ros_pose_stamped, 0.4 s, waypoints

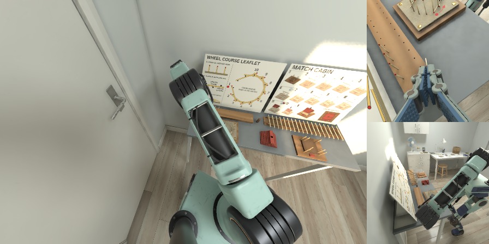R 471 296 42, -7 -63 -77, -99 12 -1, 1. Camera -18 168 649, 48 26 -84, 47 -88 0
pose: {position: {x: 0.4708, y: 0.2957, z: 0.0419}, orientation: {x: 0.623, y: -0.705, z: 0.227, w: 0.252}}
gripper: {position: 0.0008}

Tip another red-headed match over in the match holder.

pose: {position: {x: 0.4707, y: 0.2957, z: 0.0389}, orientation: {x: 0.624, y: -0.705, z: 0.226, w: 0.251}}
gripper: {position: 0.0000}
